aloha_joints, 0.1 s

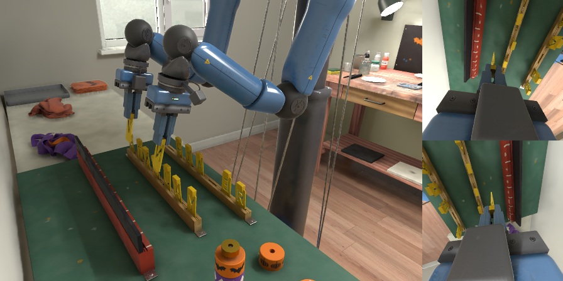R joints -14 10 115 0 -112 -76, 499 -114 211, 23 6 -97, 97 -1 23, 11. L joints -16 11 114 0 -111 -74, 501 94 212, 23 -7 -97, -97 -1 -23, 11. Torso joints 812. Base. Camera 773 703 515, -51 -75 -42, -83 56 1
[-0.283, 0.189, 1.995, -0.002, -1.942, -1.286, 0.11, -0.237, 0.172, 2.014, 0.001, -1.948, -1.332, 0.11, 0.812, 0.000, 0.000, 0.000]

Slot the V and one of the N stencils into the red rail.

[-0.254, 0.344, 1.740, 0.000, -1.928, -1.314, 0.00, -0.241, 0.330, 1.761, 0.003, -1.932, -1.327, 0.00, 0.812, 0.000, 0.000, 0.000]
